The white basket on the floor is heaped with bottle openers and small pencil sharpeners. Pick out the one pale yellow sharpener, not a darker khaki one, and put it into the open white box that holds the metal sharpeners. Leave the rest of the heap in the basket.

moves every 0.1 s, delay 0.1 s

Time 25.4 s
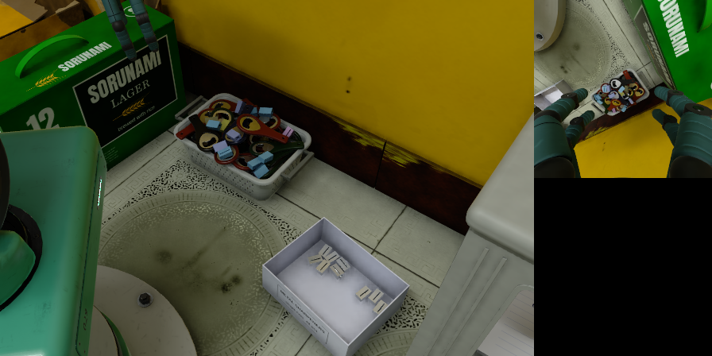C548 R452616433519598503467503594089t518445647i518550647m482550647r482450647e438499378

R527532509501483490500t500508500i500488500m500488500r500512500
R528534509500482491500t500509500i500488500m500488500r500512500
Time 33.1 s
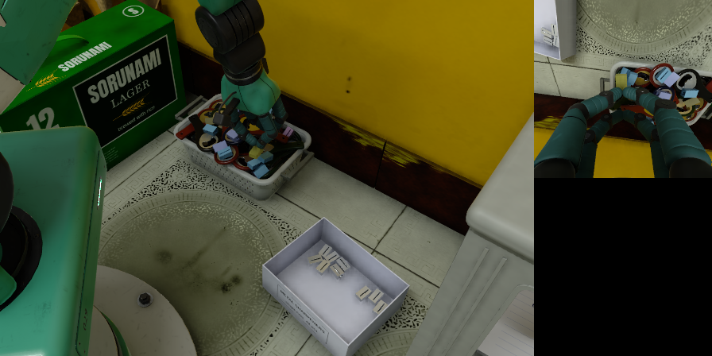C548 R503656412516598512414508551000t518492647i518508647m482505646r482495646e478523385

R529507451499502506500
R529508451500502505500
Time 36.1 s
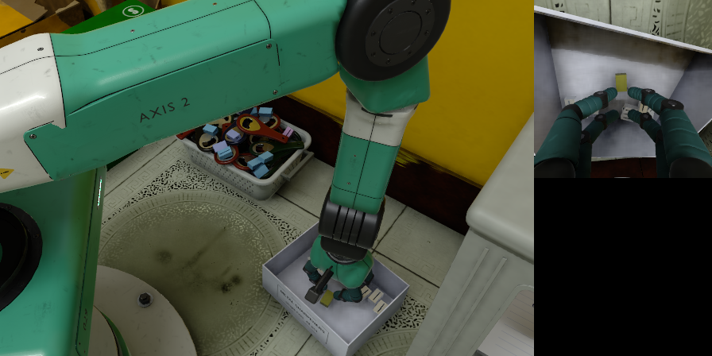C548 R533691360504598519419492558014t518485647i518515647m482514647r482486647e524554346

R500493500t500488500m500513500r500487500
R500484500m500511500r500489500
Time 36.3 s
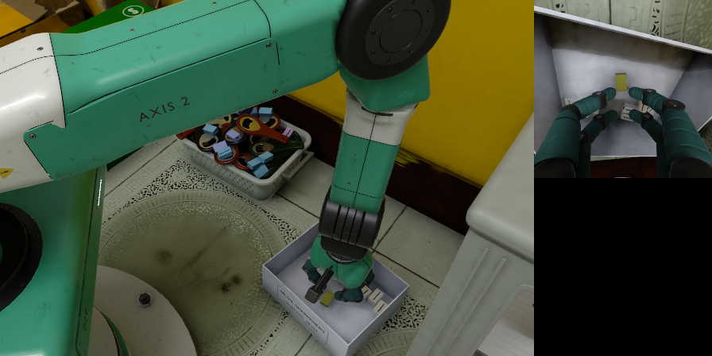C548 R533691360504598519419492558023t518480647i518519647m482519647r482481647e524554346

R500474500500500499500
R500463500501500498500
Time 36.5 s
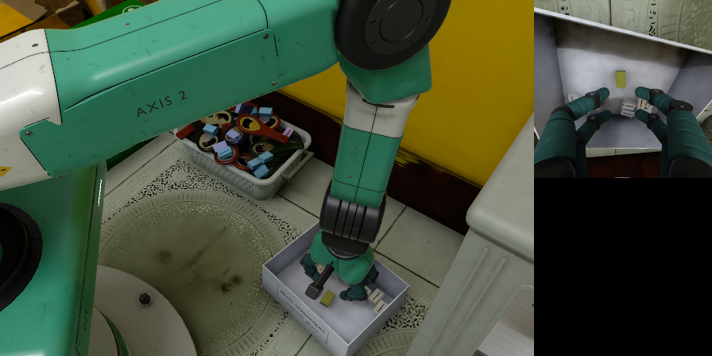C548 R533687360504598519419492558036t518474647i518526647m482526647r482474647e524551346

R499455500501500498500
R499453499501500497500
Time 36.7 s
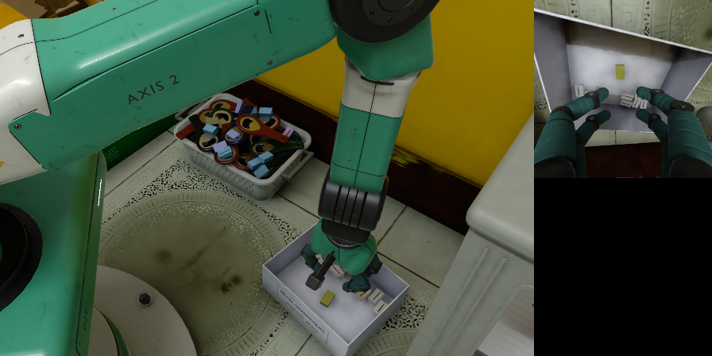C548 R533679360506598520419493558037t518473647i518526647m482527647r482473647e522545345

R499458499501499497500
R499468500501500498500
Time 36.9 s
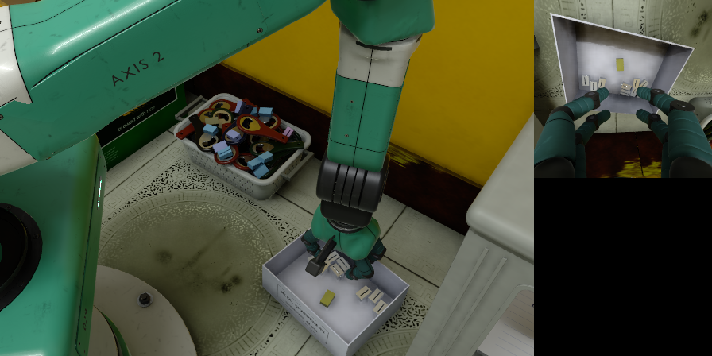C548 R533669360508598521418495558037t518473647i518527647m482527647r482473647e519535344

R499479500501500499500
R499489500
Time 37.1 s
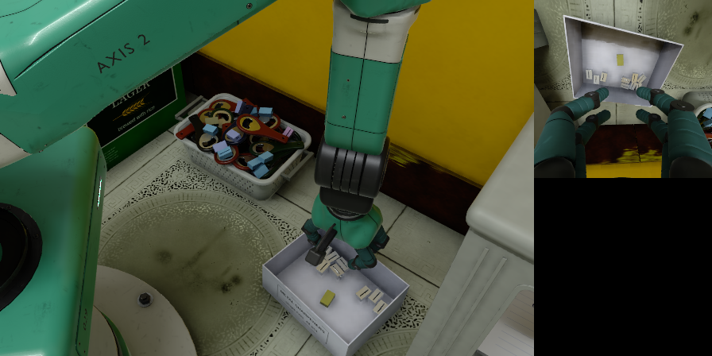C548 R533663360510597521418496558037t518473647i518527647m482527647r482473647e516528343

hold
hold
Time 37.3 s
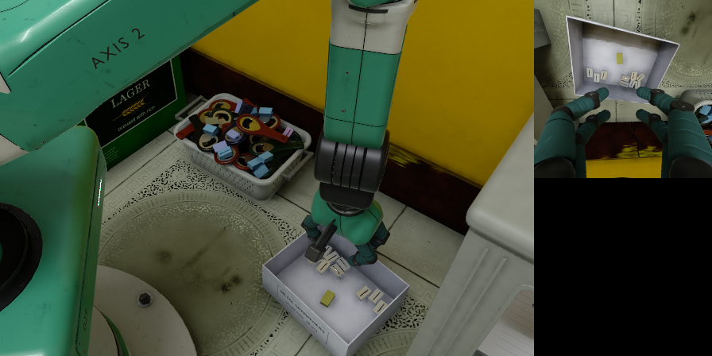C548 R533661360510597522418496557037t518473647i518527647m482527647r482473647e515526342

hold
R500500500
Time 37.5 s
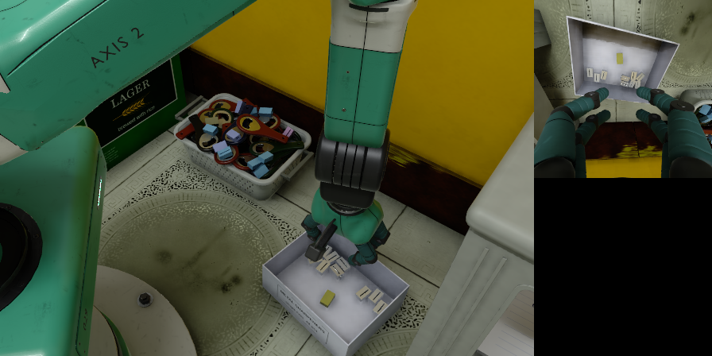C548 R532661360510597522418495557037t518473647i518527647m482527647r482473647e515525342

hold
hold
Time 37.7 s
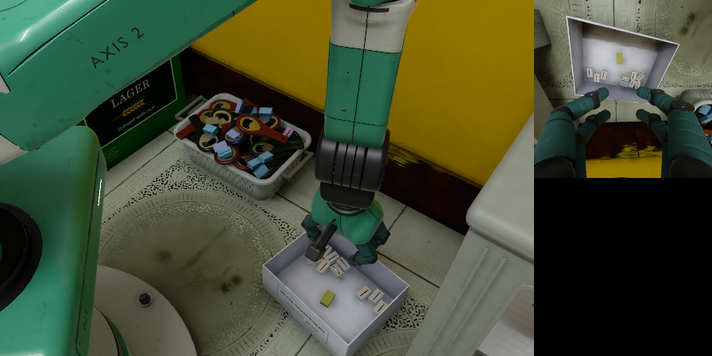C548 R532661360510597522418495557037t518473647i518527647m482527647r482473647e515526342

hold
hold
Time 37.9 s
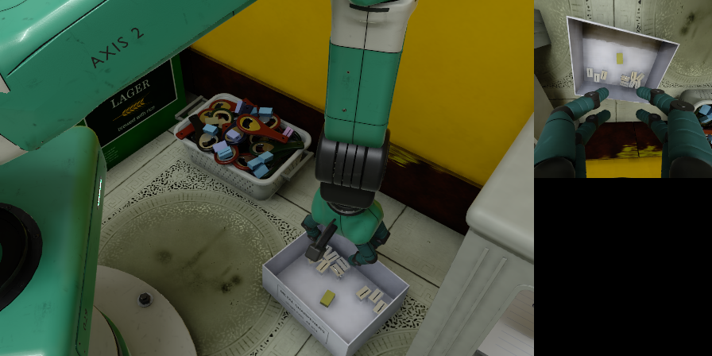C548 R532661360510597522418495557037t518473647i518527647m482527647r482473647e515525342

hold
hold
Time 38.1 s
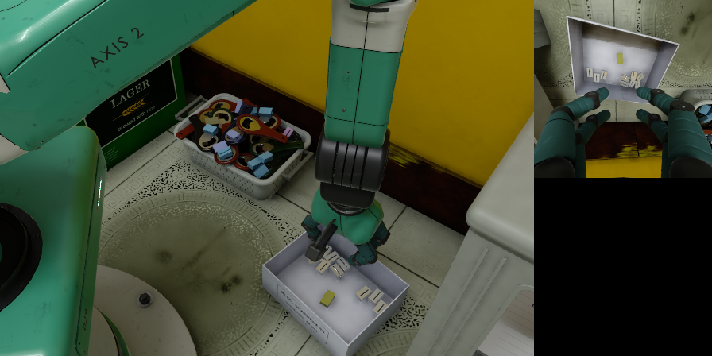C548 R532661360510597522418495557037t518473647i518527647m482527647r482473647e515525342

done
